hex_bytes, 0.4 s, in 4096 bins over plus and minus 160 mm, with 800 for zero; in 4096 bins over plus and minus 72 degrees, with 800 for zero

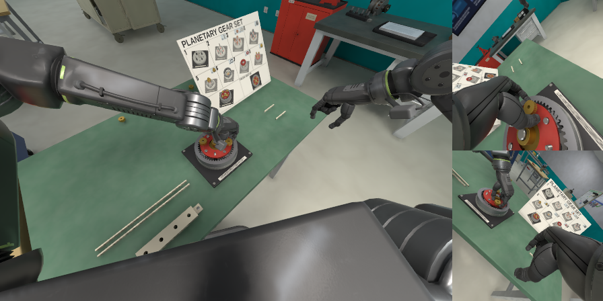R 266 303 296, 0 100 1, -74 -1 67, 25, tips 12 13 105, 12 66 106, 5 36 62, -9 33 55, -18 33 50. L 7 403 296, -1 100 -1, -72 -2 -70, 17, tips 14 -19 105, 13 -59 105, 6 -37 57, -8 -34 51, -18 -33 45. Base. Head -13 57. Camera 484, 0 84 54, 100 0 0

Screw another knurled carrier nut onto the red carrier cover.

801804800800800800B028008008008008008008008008008008008008008008007FF805800811803369DEA7EE7AC80080183E801800803826802800829800815831800800800800800
